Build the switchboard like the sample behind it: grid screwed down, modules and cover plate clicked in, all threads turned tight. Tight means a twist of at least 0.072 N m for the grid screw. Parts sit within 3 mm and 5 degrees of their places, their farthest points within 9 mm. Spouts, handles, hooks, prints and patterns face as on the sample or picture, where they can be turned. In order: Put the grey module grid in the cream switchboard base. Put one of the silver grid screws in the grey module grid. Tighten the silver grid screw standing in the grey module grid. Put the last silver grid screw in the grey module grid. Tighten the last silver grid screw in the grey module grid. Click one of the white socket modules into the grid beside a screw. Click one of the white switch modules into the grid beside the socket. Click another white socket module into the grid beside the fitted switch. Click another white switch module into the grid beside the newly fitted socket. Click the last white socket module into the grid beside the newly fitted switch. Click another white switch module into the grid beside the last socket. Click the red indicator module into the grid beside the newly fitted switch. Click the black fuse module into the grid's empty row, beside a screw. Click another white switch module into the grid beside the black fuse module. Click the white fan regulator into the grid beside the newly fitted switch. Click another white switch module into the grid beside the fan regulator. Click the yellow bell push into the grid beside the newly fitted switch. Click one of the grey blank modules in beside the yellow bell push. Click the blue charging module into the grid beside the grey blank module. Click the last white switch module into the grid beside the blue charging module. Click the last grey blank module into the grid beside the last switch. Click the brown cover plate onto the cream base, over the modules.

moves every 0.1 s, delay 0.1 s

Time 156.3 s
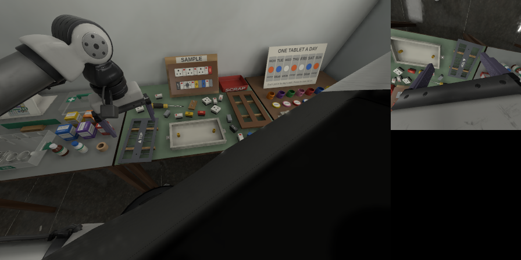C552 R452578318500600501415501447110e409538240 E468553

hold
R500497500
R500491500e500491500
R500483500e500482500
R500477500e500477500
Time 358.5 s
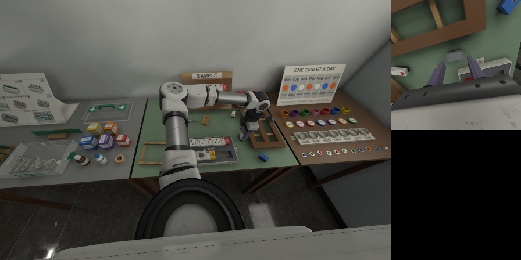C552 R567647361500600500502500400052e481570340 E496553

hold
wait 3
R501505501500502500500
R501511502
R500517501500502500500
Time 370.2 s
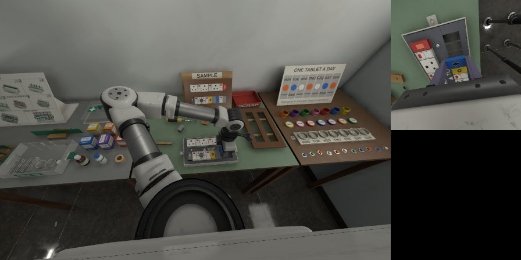C552 R534644332500600500509500400044e446564325 E496553

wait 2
R501503500
R501507500
R501512500
R500515500
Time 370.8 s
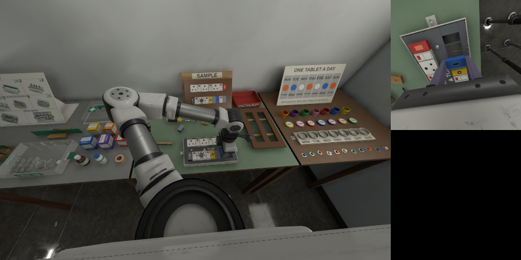C552 R534646332500600500509500400044e447564325 E496553

R500516500
R500516500
R500515500
R500515499
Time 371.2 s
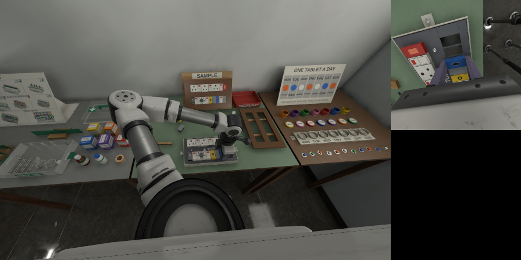C552 R534652332500600500509501400044e448568326 E496553

R500513500
R500512500
R500507500
R500502500
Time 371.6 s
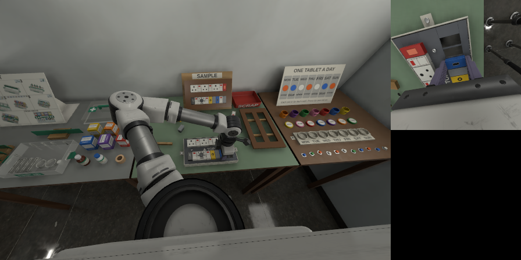C552 R534652332500600501509501400044e448568326 E496553

R500500500499500500500
R501499500
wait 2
R500499500499500500510
R500499500499500500508
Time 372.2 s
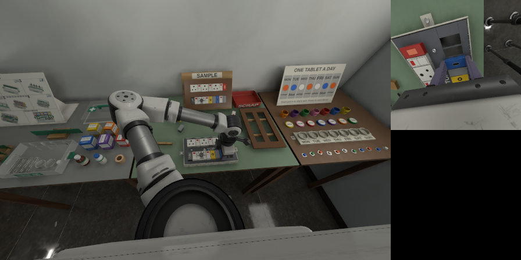C552 R534652332500600500509500400044e448568326 E496553

hold
R500499500500500500500
R500496500
R500491500e497498498
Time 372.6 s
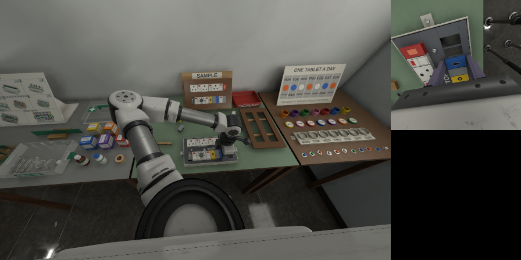C552 R534652332500600500509500400052e447568326 E496553

R500483500500499500500
R501476502500497500500
R504478509500490500500
R508489519500480500500
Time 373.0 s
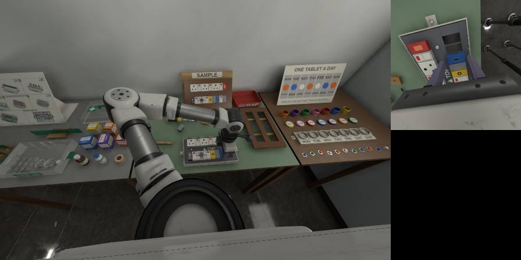C552 R534644332500600500511500401052e447564325 E496553

R513498530500468500500
R517502540500457500500
R519502545500451501500
R520502546501449501500
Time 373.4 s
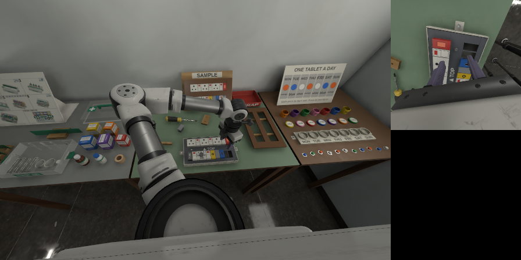C552 R539641344500600500553499415052e452564329 E496553

R520502546501448500500
R520501547501448500500
R520501547501449500500
R520502547502449500500
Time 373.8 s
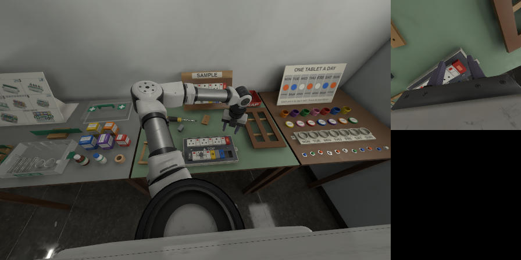C552 R549642367500600499599500486052e468566336 E496553

R520502547502448500500
R520501547501448500500
R520501546501449500500
R519502545501451501500
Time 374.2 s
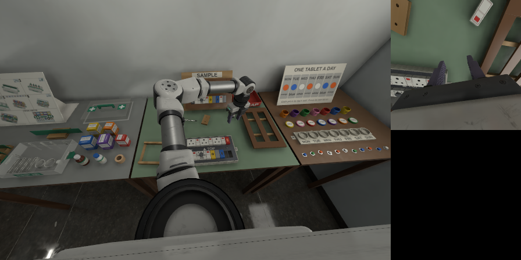C552 R556643384500600499586500551052e479568340 E496553

R517504539501458501500
R512508529501469500500
R507510517502481500500
R503508507501492500500
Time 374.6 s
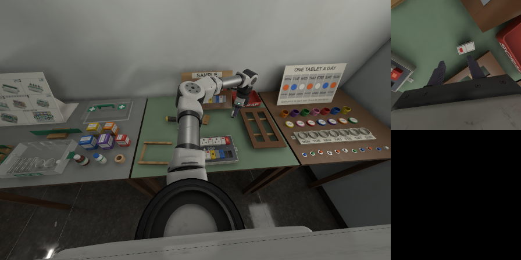C552 R563645401500600499537501593052e497572342 E496553

R501504502501498500500
R500502501
hold
hold
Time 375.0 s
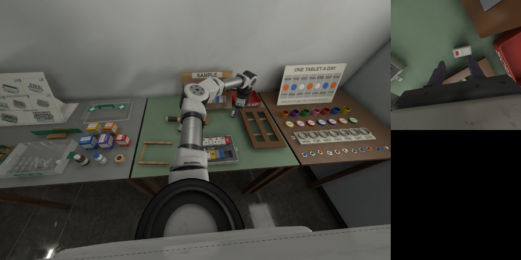C552 R564647402500600500533500594052e498573342 E496553

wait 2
R499500501
R499500503
R499500505
R500500506
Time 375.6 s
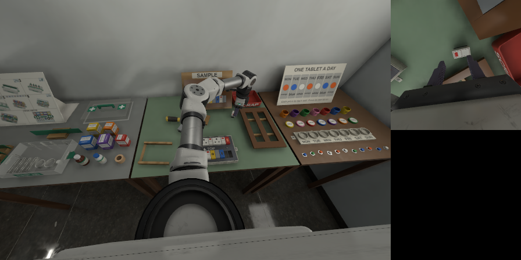C552 R563647404500600500533500594052e499573342 E496553

R500500506
R500500506
R499500506
R499500505
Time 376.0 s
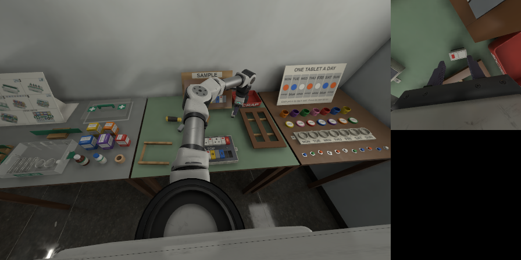C552 R563647406500600500533500594052e500574342 E496553

R500500505
R500500504
hold
hold
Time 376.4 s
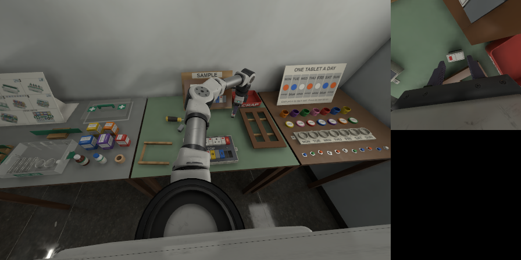C552 R563647408500600500533500594052e502574342 E496553

R500501500
R500505500
R500510500
R500517500
R500519500
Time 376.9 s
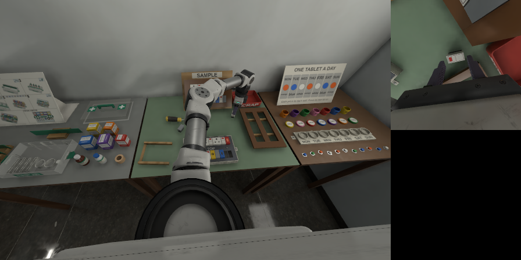C552 R563649408500600500533500594052e503575342 E496553

R500514500
R500506500500500500460
R500501500500500500460
R500500500500500500460
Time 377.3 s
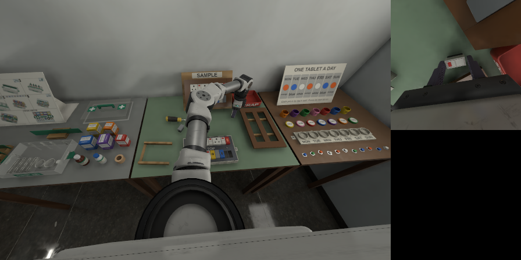C552 R563655408500600500534500594052e503579342 E496553

R500500500500500500460
R500499500500500500490
R500494500500500500490
R500486500500500500490
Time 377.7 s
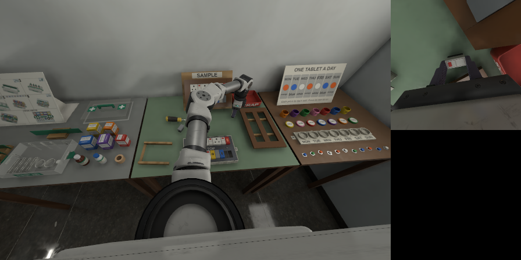C552 R563655408500600500534500594044e504578342 E496553

R499473499500501500500
R498465495500505500500
R495469485500515500500
R492481474499527500500
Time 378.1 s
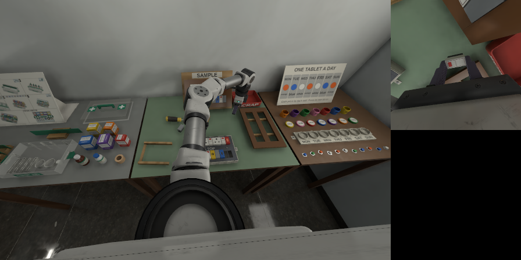C552 R563644407500600501536499593044e501573342 E496553

R488492463499539500500e460491497
R485498454499547500500e455496495
R484500450499550500500
R484500450498551500500
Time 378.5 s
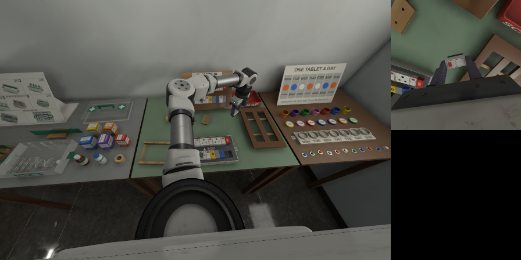C552 R558639392500600501579499561044e484568341 E496553

R485501450498552500500
R484501450499552500500
R484500449499552500500
R484500449499552500500
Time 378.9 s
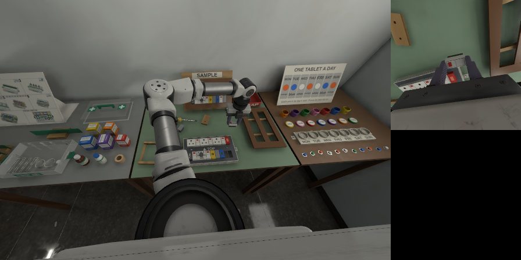C552 R552639371500600501599500490044e469566337 E496553

R485501450499552500500
R485501451499552500500
R485500451498551501500
R486501454499547501500
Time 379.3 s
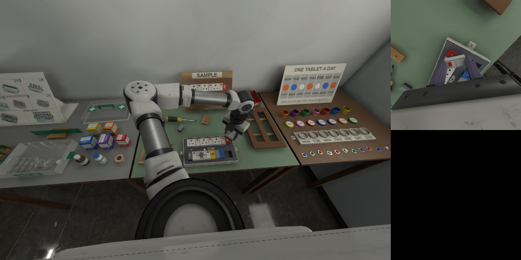C552 R544639347500600501556500417044e456564331 E496553

R489505464499537500500
R492509476499526500500
R496509487499514500500
R499507495
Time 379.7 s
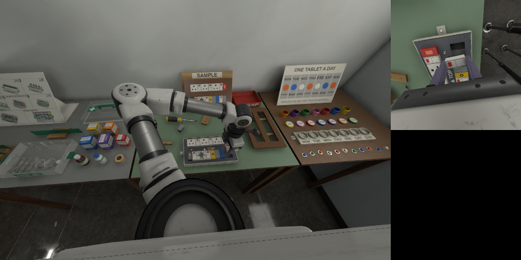C552 R540641334500600500513500401044e452564329 E496553

hold
R501501500500500500500
hold
hold
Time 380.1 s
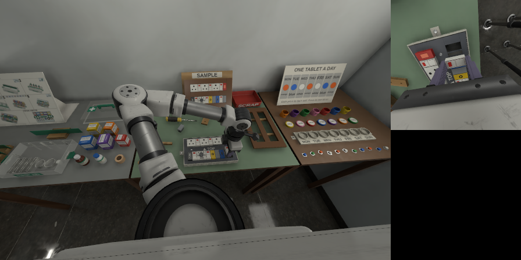C552 R540643332500600500508500400044e452565329 E496553

hold
R499503501
R499506500
R499511500500499500500
R499515500
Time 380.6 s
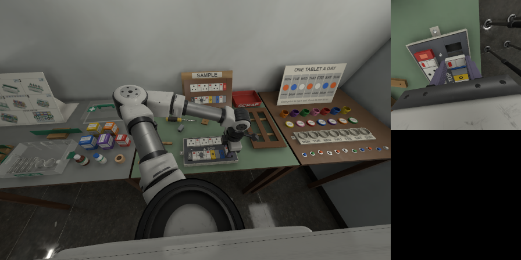C552 R540646332500600500509500400044e452566329 E496553

R500517500
R500516500e499514501
R500516500e499513501
R500516500e500510501
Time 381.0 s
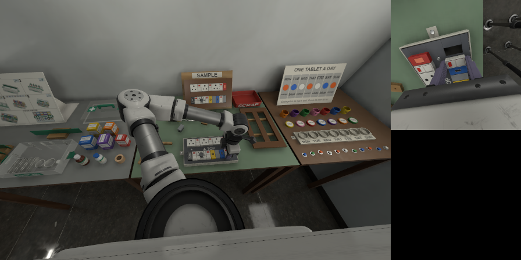C552 R540651333500600500509500400044e452569330 E496553

R500513500e500507501
Re501505502
R500508500
R500503500
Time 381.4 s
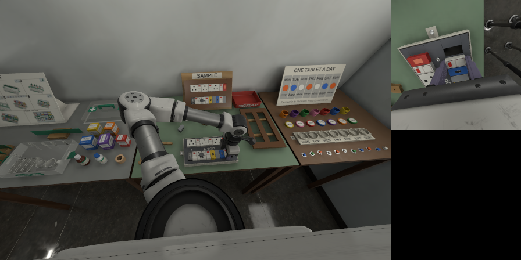C552 R540653333500600500509500400044e452572330 E496553

R500501500
R500499500
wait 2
R500499500499500500510
R500499500499500500508
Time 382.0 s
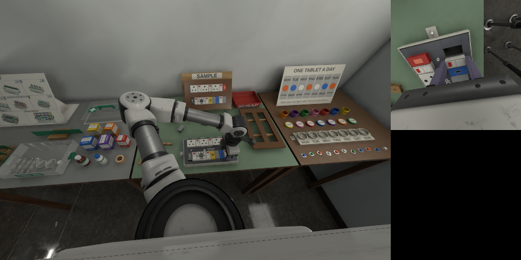C552 R540653332500600500509500400044e452571329 E496553

R500499500500500500500
hold
R500497500
R500492500
